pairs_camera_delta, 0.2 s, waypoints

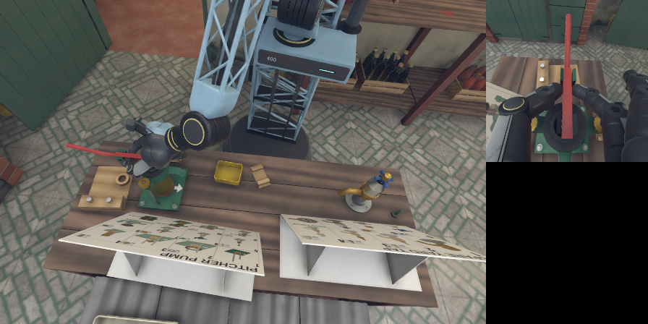R -305 -16 663, -82 20 54, 11 -87 49, 12, tips 0 -19 175, 30 96 176, 0 17 178, -30 95 176. Base. Camera 780, 5 -51 -86

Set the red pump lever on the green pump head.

position x=+0 y=+0 z=+0 grip=+15 thumb thumb_x=+0 thumb_y=-10 thumb_z=+0 index index_x=+0 index_y=+15 index_z=-8 middle middle_x=+0 middle_y=+9 middle_z=+0 ring ring_x=+0 ring_y=+15 ring_z=-8 | base forward=+0 left=+0 turn_left=+0.0
